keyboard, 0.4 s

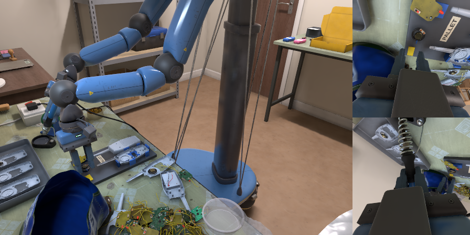R -434 425 757, -25 66 -71, 84 51 17, 18. L -274 495 591, 11 98 -14, 78 0 62, 27. Base. Camera 552, 0 49 87, 100 0 0

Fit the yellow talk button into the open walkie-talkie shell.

R> d16 r1 s1 q5 x8
